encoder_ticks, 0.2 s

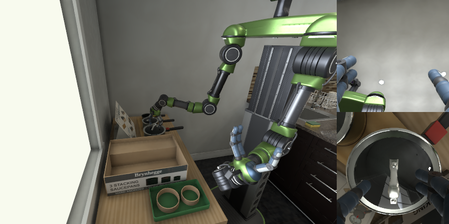R joints 36 7 93 -12 -62 -161, 468 -530 154, 0 0 -100, -60 80 0, 70, tips 0 -44 146, 12 43 147, -12 43 147. L joints 1 7 79 -140 -92 94, 504 300 516, 0 0 100, 0 100 0, 112, tips 0 65 145, 12 -64 146, -12 -64 146. Torso joints 782. Base. Camera 923 515 768, -44 -80 -40, -88 47 3
2461,2126,3107,1910,1347,212,70,0,-44,146,12,43,147,-12,43,147,2061,2126,2946,458,997,3112,112,0,65,145,12,-64,146,-12,-64,146,782,0,0,2048

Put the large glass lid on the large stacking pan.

2459,2129,3129,1911,1323,208,70,0,-45,146,12,43,147,-12,44,147,2061,2126,2946,458,997,3112,112,0,65,145,12,-64,146,-12,-64,146,782,0,0,2048
